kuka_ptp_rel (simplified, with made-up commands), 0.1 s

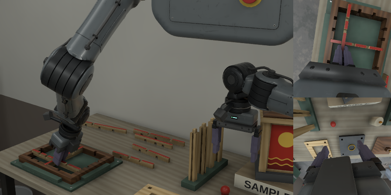R joints -5 19 -73 122 2 -103 72, 121 17 178, 0 0 -100, 0 -100 0, 94. L joints -49 7 33 99 -7 -45 -107, 49 584 41, 5 44 -90, 99 -11 0, 8. Torso joints 625. Base. Camera -860 -285 660, 82 48 -31, 51 -86 0

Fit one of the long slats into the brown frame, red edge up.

L: PTP_REL {A1 0.19, A2 0.12, A3 -0.13, A4 -0.35, A5 0.14, A6 0.13, A7 -0.04}
L: GRIP(0.0)
